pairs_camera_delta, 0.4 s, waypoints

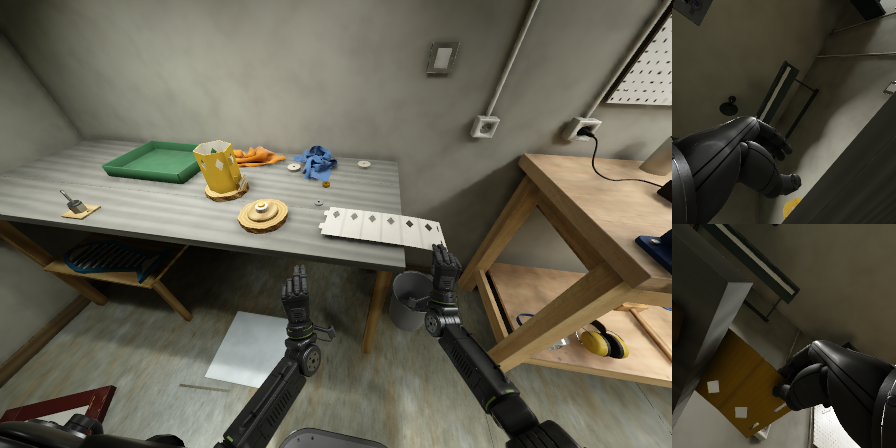R 289 70 644, 11 -75 65, -4 -66 -75, 0, tips 14 36 103, 20 44 105, 5 42 105, -8 34 48, -18 34 44. L -92 129 584, -14 -76 63, -2 64 77, 26, tips 12 -20 104, 20 -59 106, 5 -59 105, -8 -34 56, -18 -33 50. Base. Head 9 42. Camera 1289, 0 -74 -67

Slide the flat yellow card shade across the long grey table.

R: position x=-48 y=+54 z=-60 rotation rx=+0.8 ry=+0.1 rz=-1.0 thumb thumb_x=+8 thumb_y=+42 thumb_z=-37 index index_x=-6 index_y=-24 index_z=-15 middle middle_x=-3 middle_y=-24 middle_z=-19 ring ring_x=+0 ring_y=+1 ring_z=-1 little little_x=+0 little_y=+0 little_z=+0 | L: position x=+0 y=+0 z=+0 rotation rx=+0.0 ry=+0.0 rz=+0.0 grip=+1 thumb thumb_x=+0 thumb_y=+0 thumb_z=+0 index index_x=+0 index_y=+0 index_z=-1 middle middle_x=+0 middle_y=+0 middle_z=-1 ring ring_x=+0 ring_y=+0 ring_z=+0 little little_x=+0 little_y=+0 little_z=+0 | base forward=+0 left=+0 turn_left=+0.0 | head pan=-0.1 tilt=+0.0
